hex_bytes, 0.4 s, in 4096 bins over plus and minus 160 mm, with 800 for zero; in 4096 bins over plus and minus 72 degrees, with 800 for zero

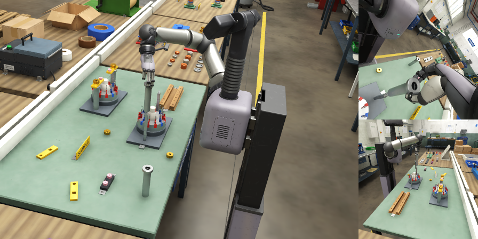R -44 699 1440, 0 100 0, 14 0 -99, 34, tips 13 14 105, 21 60 105, 5 61 105, -9 36 47. Base. Camera 1000, 6 51 86, 99 -11 0

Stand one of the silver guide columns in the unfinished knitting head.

80B7B184B800800800C2C800800800800800800800800800800800800800800800
